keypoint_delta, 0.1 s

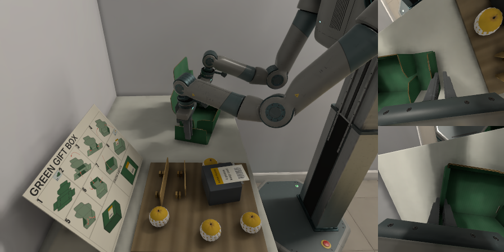R 63 652 1181, -13 99 4, -30 0 -95, 9. L -11 632 861, 4 99 12, -29 13 -95, 14. Base. Camera 689, -1 56 83, 100 1 0

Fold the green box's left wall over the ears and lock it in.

R500506500499500495501500504 L501544501498500491500500500 B500500500
